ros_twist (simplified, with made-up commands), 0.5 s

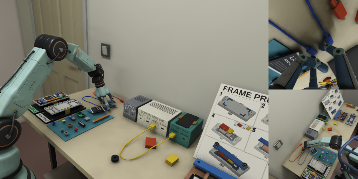R 552 100 13, 17 -28 -94, 50 -80 33, 38, tips 0 29 102, 23 13 147, -23 13 146. Base. Camera -98 -731 565, 68 64 -37, 70 -71 6

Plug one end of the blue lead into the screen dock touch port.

twist: {linear: {x: 0.028, y: 0.008, z: 0.001}, angular: {x: 0.00, y: 0.00, z: 0.00}}
gripper: {position: 0.038}
thumb: {thumb_x: 0.000, thumb_y: 0.000, thumb_z: 0.000}
index: {index_x: 0.001, index_y: 0.002, index_z: -0.002}
middle: {middle_x: 0.000, middle_y: 0.000, middle_z: 0.000}
cmd_vel: {linear: {x: 0.000, y: 0.000}, angular: {z: 0.000}}
